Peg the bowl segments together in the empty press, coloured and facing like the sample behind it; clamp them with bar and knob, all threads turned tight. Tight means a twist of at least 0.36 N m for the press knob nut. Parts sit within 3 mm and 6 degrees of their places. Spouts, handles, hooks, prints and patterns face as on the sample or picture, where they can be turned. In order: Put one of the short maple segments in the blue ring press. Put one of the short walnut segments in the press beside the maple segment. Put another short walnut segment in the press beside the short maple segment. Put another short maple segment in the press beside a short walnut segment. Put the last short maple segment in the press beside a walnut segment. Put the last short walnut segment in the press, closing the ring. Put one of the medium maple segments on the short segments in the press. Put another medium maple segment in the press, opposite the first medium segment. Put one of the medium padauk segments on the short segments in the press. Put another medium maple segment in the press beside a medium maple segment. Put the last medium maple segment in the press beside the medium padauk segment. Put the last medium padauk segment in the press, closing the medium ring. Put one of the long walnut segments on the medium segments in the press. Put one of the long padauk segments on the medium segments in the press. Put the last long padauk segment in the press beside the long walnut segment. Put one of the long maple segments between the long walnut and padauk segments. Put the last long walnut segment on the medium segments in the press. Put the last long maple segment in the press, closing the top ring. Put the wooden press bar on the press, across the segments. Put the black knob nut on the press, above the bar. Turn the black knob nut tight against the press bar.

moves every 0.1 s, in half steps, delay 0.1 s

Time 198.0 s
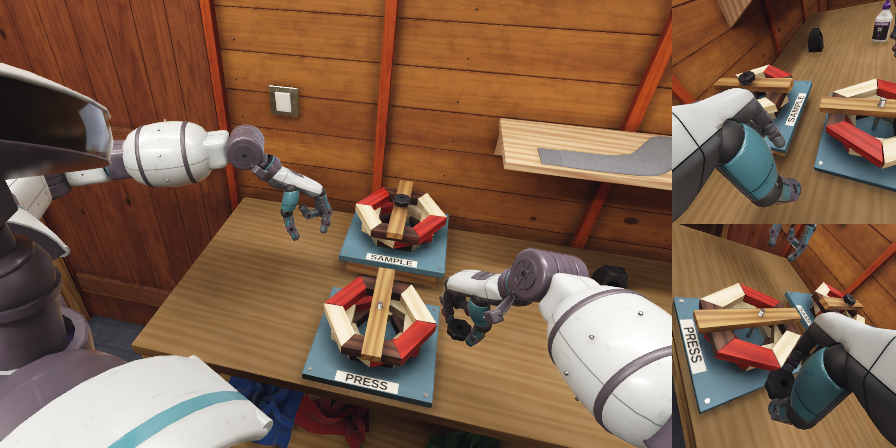C537 R563669395500600500451500587022t521527653i523587655m509554580e588599261 L485665467511596475409500460032t521478653i522406655m508446593e343619453

R441490552500464500500 L489502514
R441496552500464502500e500506584 L495502505502498500500
R441502552500464502500e498506587
R439500553500466500500e493508588
R439504551500466500500e489512588
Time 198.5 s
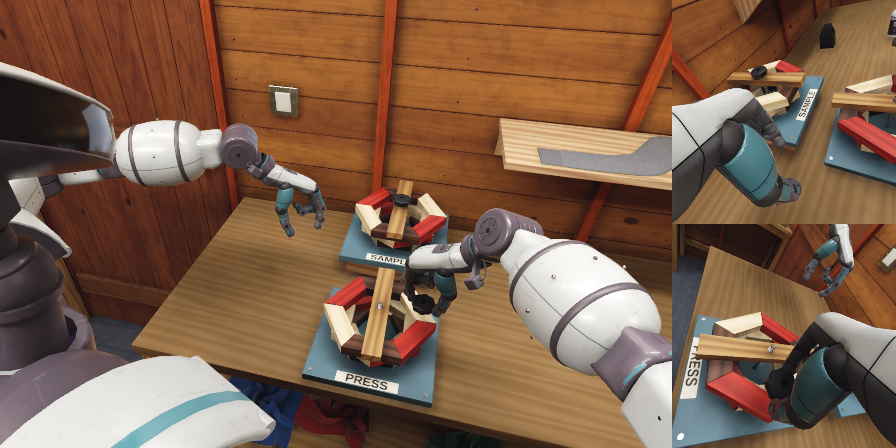C537 R547667409500600501424499566023t521527653i523587655m508556579e589601283 L482665470512597477410500456032t521478653i522406655m508446593e339617452

R441502552500466500500e485512589
R444504548500466500500e484512584
R449506543500470500500e483512576
R463506532500478500500e485508556
R478506518500488500500
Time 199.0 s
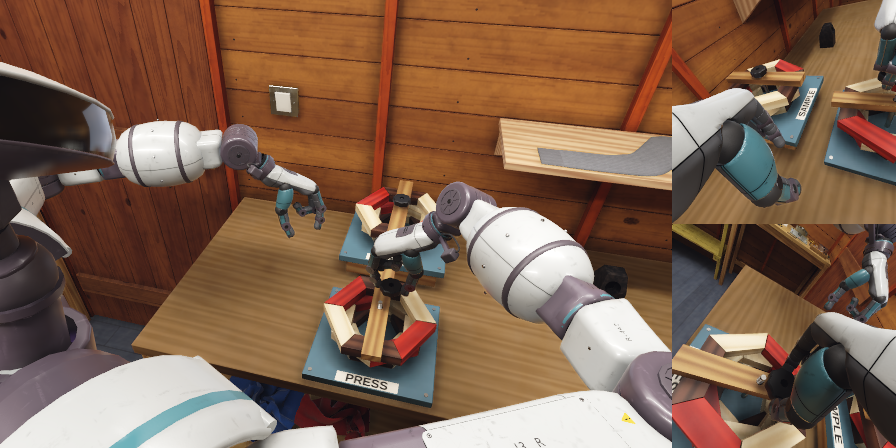C537 R532668423500600500408499540023t521527653i523587655m508556579e585605307 L482665470511597477410500456032t521478653i522406655m508446593e339618452

R491502506500494500500
R496502499
R500500500
hold
R500500500 L500500500
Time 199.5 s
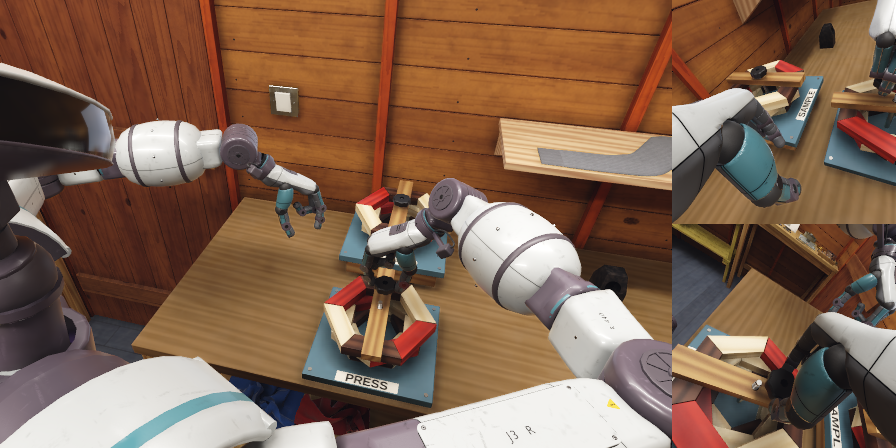C537 R530669424500600500407500536023t521527653i523587655m508556579e584606312 L482665470512597477410500456032t521478653i522406655m508446593e339617452

R497502493
R495502485498500502500
R494504478t502513498
R492504476498500502500
R492508480498500502500
